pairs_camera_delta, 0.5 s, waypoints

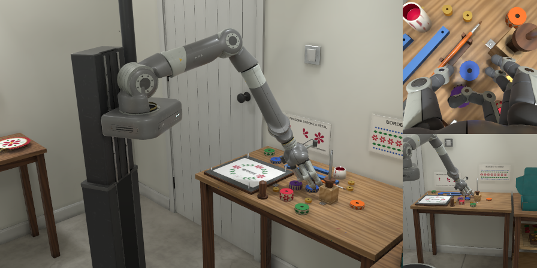R 463 194 1852, 53 82 20, -15 33 -93, 71, tips 0 -48 176, 30 55 178, 0 46 178, -30 -25 119. Base. Camera 853, -3 -94 -33

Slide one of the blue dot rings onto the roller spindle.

position x=+1 y=+21 z=+7 rotation rx=+0.0 ry=+0.0 rz=-0.2 grip=+1 thumb thumb_x=+0 thumb_y=+0 thumb_z=+0 index index_x=+0 index_y=+1 index_z=+1 middle middle_x=+0 middle_y=+0 middle_z=+0 ring ring_x=+0 ring_y=+0 ring_z=+0 | base forward=+0 left=+0 turn_left=+0.0
